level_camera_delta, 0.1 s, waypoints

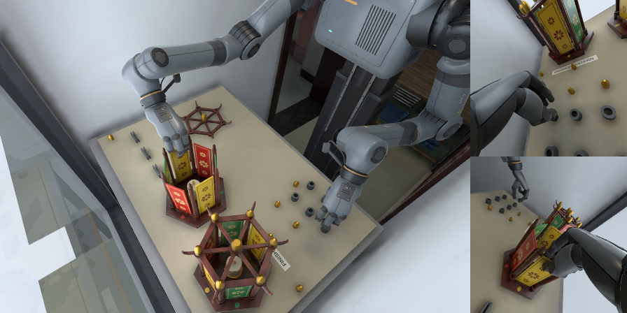R -134 556 450, 8 99 -10, 56 -13 -82, 0, tips 16 39 123, 24 54 125, 6 54 125, -13 40 62. L 277 662 306, 0 100 1, 47 -1 88, 13, tips 16 -32 123, 25 -62 124, 6 -62 125, -13 -40 66. Base. Camera 748, 3 79 61, 100 -4 0

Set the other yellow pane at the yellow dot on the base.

R500500500500499500502t500498500i500502500m500503500r500500501 L500500500500500499499t500499500i500500500m500499500r500500500 B500500500
